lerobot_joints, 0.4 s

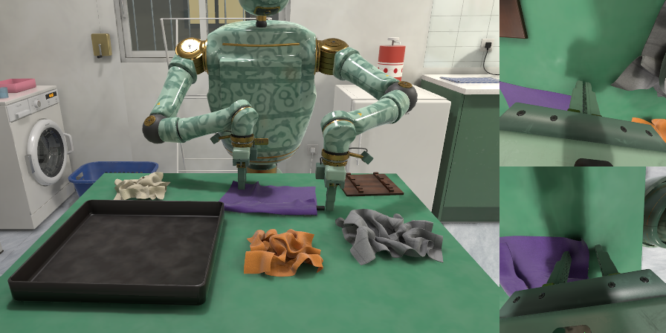R joints 57 19 -71 113 103 -135 41, 374 -45 13, 0 -1 -100, -100 -1 0, 46. L joints 78 38 -82 89 105 -99 -11, 527 203 18, 0 -3 -100, 100 -4 0, 3. Torso joints 283. Base. Camera 1461 57 479, -93 -7 -36, -7 100 -1
{"right_j1.pos": 56.5, "right_j2.pos": 19.0, "right_j3.pos": -71.1, "right_j4.pos": 112.7, "right_j5.pos": 103.1, "right_j6.pos": -135.4, "right_j7.pos": 41.3, "right_grip.pos": 42, "left_j1.pos": 77.7, "left_j2.pos": 38.2, "left_j3.pos": -82.3, "left_j4.pos": 89.1, "left_j5.pos": 104.6, "left_j6.pos": -99.4, "left_j7.pos": -11.4, "left_grip.pos": 3, "t1.pos": 282.8, "forward.pos": 0.0, "left.pos": 0.0, "turn_left.pos": 0.0}

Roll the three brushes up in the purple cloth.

{"right_j1.pos": 56.4, "right_j2.pos": 19.0, "right_j3.pos": -71.1, "right_j4.pos": 112.5, "right_j5.pos": 103.1, "right_j6.pos": -135.4, "right_j7.pos": 41.1, "right_grip.pos": 42, "left_j1.pos": 78.1, "left_j2.pos": 35.9, "left_j3.pos": -82.8, "left_j4.pos": 88.6, "left_j5.pos": 104.5, "left_j6.pos": -99.7, "left_j7.pos": -9.3, "left_grip.pos": 6, "t1.pos": 282.7, "forward.pos": 0.0, "left.pos": 0.1, "turn_left.pos": 0.0}
